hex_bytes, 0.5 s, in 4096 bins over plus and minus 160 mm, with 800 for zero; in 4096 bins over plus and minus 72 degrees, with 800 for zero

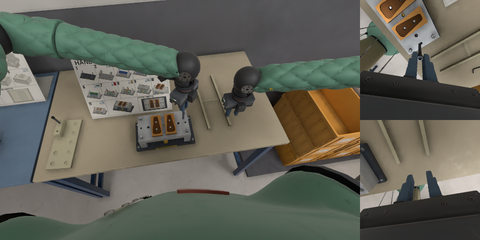R 223 652 409, 0 100 1, 99 0 15, 28. L 13 584 396, -1 100 0, 60 1 80, 12. Base. Head -9 60. Camera 1654, 0 87 50, 100 0 0

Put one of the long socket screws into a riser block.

8017F17FC800800800BFA7B784190E8027FF7E3FFF800800800800800
